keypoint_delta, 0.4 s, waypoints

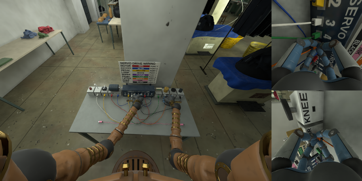R 370 920 670, -2 56 83, -76 53 -38, 9, tips 0 -12 172, 15 -6 174, -4 16 174, -9 1 171. L 31 922 680, 8 56 82, -73 -53 43, 6, tips 0 11 173, 16 6 175, -4 -15 176, -9 -1 173. Base. Head 0 50. Camera 973, 0 77 64, 100 0 0

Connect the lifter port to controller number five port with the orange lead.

R500507506493492505506484512t500505497i482506489m504483490r510499494 L500507508504490505495484512t500493496i479494487m504521487r514501491
